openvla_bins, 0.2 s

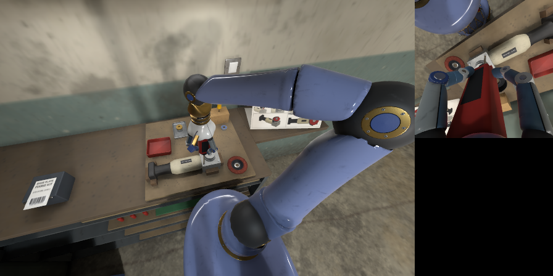R -15 33 586, 4 62 79, -69 -56 47, 39, tips 0 -28 145, 20 13 144, -25 16 146. Base. Head -14 52. Camera 694, 0 -62 -78

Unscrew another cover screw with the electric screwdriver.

127 124 127 128 128 128 43 128 128 128 128 128 128 128 128 128 128 128 128 128 128
